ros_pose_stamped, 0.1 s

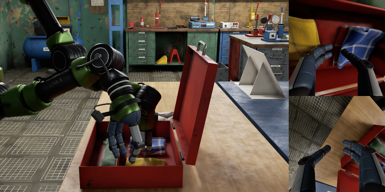R 481 -332 182, 1 0 -100, -64 77 0, 30, tips 0 -24 145, 12 23 147, -12 23 146. L 532 24 48, 0 22 -98, -1 98 22, 22, tips 0 20 146, 12 -19 147, -12 -19 146. Base. Camera 525 -1106 545, 0 96 -27, 100 0 0
right_pose: {position: {x: 0.4811, y: -0.3321, z: 0.1824}, orientation: {x: -0.343, y: 0.939, z: -0.001, w: 0.003}}
right_gripper: {position: 0.0299}
right_thumb: {thumb_x: 0.0000, thumb_y: -0.0242, thumb_z: 0.1454}
right_index: {index_x: 0.0115, index_y: 0.0229, index_z: 0.1466}
right_middle: {middle_x: -0.0115, middle_y: 0.0227, middle_z: 0.1463}
left_pose: {position: {x: 0.5323, y: 0.0243, z: 0.0478}, orientation: {x: 0.003, y: -0.994, z: -0.110, w: 0.001}}
left_gripper: {position: 0.0222}
left_thumb: {thumb_x: 0.0000, thumb_y: 0.0201, thumb_z: 0.1455}
left_index: {index_x: 0.0115, index_y: -0.0190, index_z: 0.1469}
left_middle: {middle_x: -0.0115, middle_y: -0.0193, middle_z: 0.1463}
base: {forward: 0.0000, left: 0.0000, turn_left: 0.000}

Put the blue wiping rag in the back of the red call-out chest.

right_pose: {position: {x: 0.4810, y: -0.3318, z: 0.1826}, orientation: {x: -0.343, y: 0.939, z: -0.001, w: 0.003}}
right_gripper: {position: 0.0300}
right_thumb: {thumb_x: 0.0000, thumb_y: -0.0249, thumb_z: 0.1456}
right_middle: {middle_x: -0.0115, middle_y: 0.0236, middle_z: 0.1464}
left_pose: {position: {x: 0.5286, y: 0.0313, z: 0.0607}, orientation: {x: 0.003, y: -0.997, z: -0.083, w: 0.000}}
left_gripper: {position: 0.0225}
left_thumb: {thumb_x: 0.0000, thumb_y: 0.0205, thumb_z: 0.1458}
left_index: {index_x: 0.0115, index_y: -0.0196, index_z: 0.1464}
left_middle: {middle_x: -0.0115, middle_y: -0.0199, middle_z: 0.1467}
base: {forward: 0.0000, left: 0.0001, turn_left: 0.000}
